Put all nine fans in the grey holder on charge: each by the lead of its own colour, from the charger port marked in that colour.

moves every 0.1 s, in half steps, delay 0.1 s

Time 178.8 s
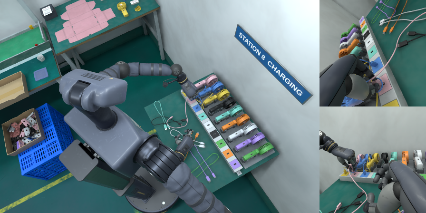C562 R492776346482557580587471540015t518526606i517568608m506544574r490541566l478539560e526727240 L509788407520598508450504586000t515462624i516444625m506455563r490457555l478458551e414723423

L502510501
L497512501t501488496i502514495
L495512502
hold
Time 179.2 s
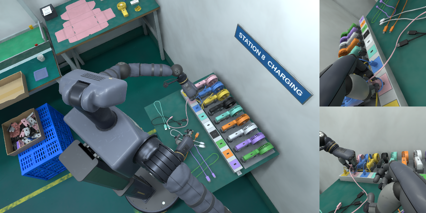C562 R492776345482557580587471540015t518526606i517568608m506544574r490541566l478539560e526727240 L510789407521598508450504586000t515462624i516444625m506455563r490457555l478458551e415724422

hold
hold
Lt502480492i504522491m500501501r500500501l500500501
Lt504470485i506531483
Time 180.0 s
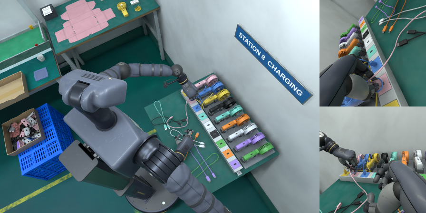C562 R492776345482557580587471540015t518526606i517568608m506544574r490541566l478539560e526727240 L510789407521597508451504587000t515461623i517445625m506456563r490457557l478458552e415724422

L497522507
L495524507
L492526508
L492528508
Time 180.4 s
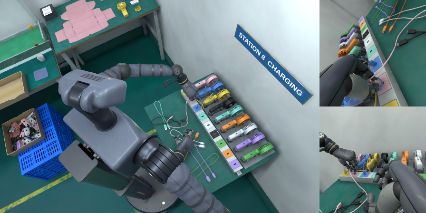C562 R492776345482557580587471540015t518526606i517568608m506544574r490541566l478539560e526727240 L510790408522597507451504587000t514461623i517445625m506455563r490457556l478458551e415725422

L494528508
hold
hold
L494510508
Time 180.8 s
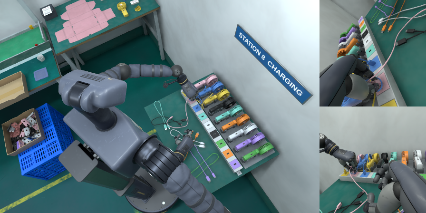C562 R492776345482557580587471540015t518526606i517568608m506544574r490541566l478539560e526727240 L510791408522597507451505587000t515461623i517445625m506455563r490457556l478458551e415725421

L494502508t503478490i504523488m500500502r500501502l501501501
L497502507t502496498i501506497m500502506r500501504l501502505
L495502507t501508501i499493500m500503508r500503507l500501505
L495494507t500511501i498492500m500501508r500502507l500501503
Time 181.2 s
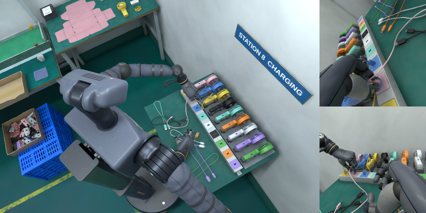C562 R493776346482557580587471540015t518526606i517568608m506544574r490541566l478539560e526727240 L510791408521598507451504587000t515461623i516442625m506456567r490458559l479460554e415725422

L496486505t500511502i498493500l500500502
L497472501t500510501i499495500m500500502l500500502
L493460495i499495500m500500502r500500502l500500502
L479452483498500504500t499507500
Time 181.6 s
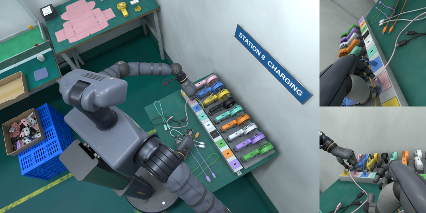C562 R493776346482557580587471540015t518526606i517568608m506544574r490541566l478539560e526727240 L509786408520598508451504587009t516470624i515437625m506457573r490460565l478460558e414723423

L462456471496498509500
L444476457493496517500t500494499i500503499m500500499r500499499l501501501
L436496451490496520500t502481495i503515495m500500497r500500497l501500499
L457502467492498514500t503470490i504525490l501500497
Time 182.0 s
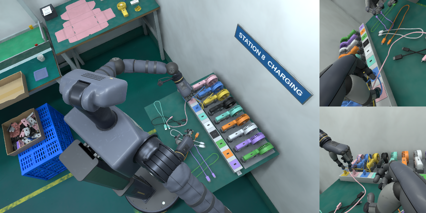C562 R493776346482557580587471540015t518526606i517568608m506544574r490541566l478539560e526727240 L499779401512599504449502586007t515469623i516438624m506457574r490460566l479461559e407720427

L485502489t503473488i504524489m500500497r500500497
L498502499t499513504i498488505m500500502r500500502l500500502
Lr500500502l500501502
Lr500500502l500500502
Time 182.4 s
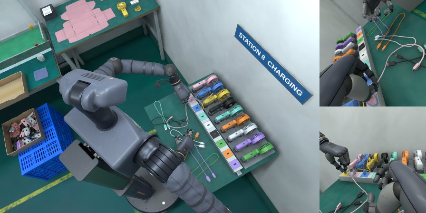C562 R493776346482557580587471540015t518526606i517568608m506544574r490541566l478539560e526727240 L495780398508600502448502585000t516462622i517443624m506457573r490460564l479461558e404720428

Lr500500501l500500501
Lt500503501i499496501
Lt500511502i499486502
Lt499525502i499472501
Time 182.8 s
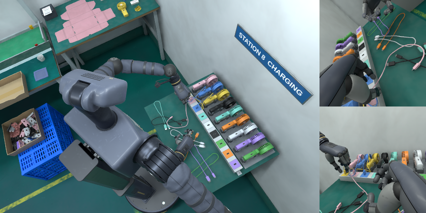C562 R492776346482557580587471540015t518526606i517568608m506544574r490541566l478539560e526727240 L495780398508600502448502585012t515472625i515434626m507456574r490460566l479461559e404720428

Lt500532499i500466497
Lt500530496i501474496
hold
hold
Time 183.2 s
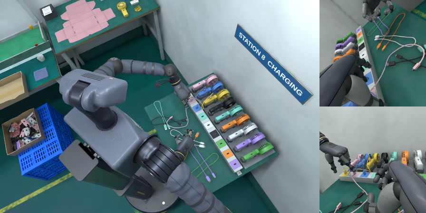C562 R493776346482557580587471540015t518526606i517568608m506544574r490541566l478539560e526727240 L495780398508600502448502585066t515508624i515397624m506456574r490460566l479461559e405720428

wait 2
Rt500499502i500501503
Rt500493510i498510512
Rt501479517i497524516
Rt501469514i499531511
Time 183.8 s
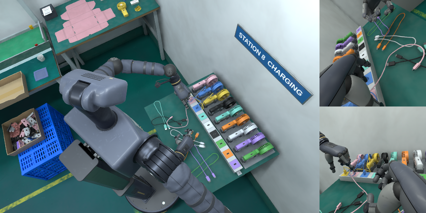C562 R493776346482557580587471540019t518524610i516571614m506544574r490541566l478539560e526727240 L495780398508600502448502585072t515513623i515395624m506456574r490460566l479461559e405720428

Rt500472506i501524503
Rt497484500i501512499
Rt497493499
hold
